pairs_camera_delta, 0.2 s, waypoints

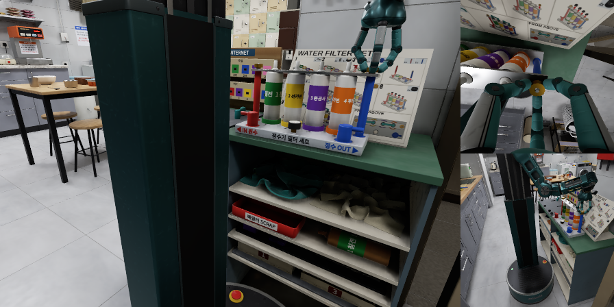R 365 -221 643, -1 94 34, 56 29 -77, 23, tips 0 -21 152, 18 10 152, -16 9 151. Base. Camera 983, 2 -94 -35

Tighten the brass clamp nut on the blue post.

position x=+0 y=-1 z=+0 rotation rx=+0.4 ry=-6.7 rz=-2.0 grip=-17 thumb thumb_x=+0 thumb_y=+21 thumb_z=-11 index index_x=-28 index_y=-16 index_z=-18 middle middle_x=+25 middle_y=-15 middle_z=-17 | base forward=+0 left=+0 turn_left=+0.0
